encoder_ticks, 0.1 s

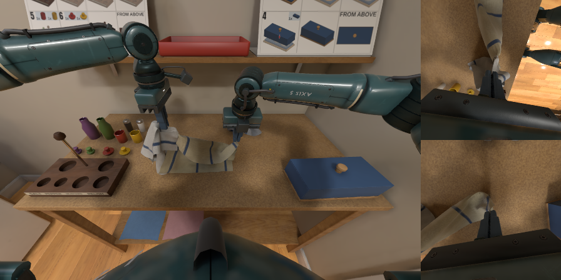R joints 101 29 -97 98 -90 83 -111, 496 -93 185, 18 0 -98, -1 -100 0, 2. L joints 112 36 -97 97 107 -93 -34, 465 141 265, 2 -1 -100, -100 7 -3, 3. Torso joints 336. Base. Head 0 41. Camera 113 0 511, 75 0 -66, 0 -100 0
3198,2381,942,3158,1022,2993,784,2,3317,2455,949,3146,3267,992,1662,3,336,0,0,2048,2049,2519

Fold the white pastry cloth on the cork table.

3197,2381,941,3159,1021,2992,785,2,3309,2448,961,3139,3267,975,1566,0,336,0,0,2048,2049,2519
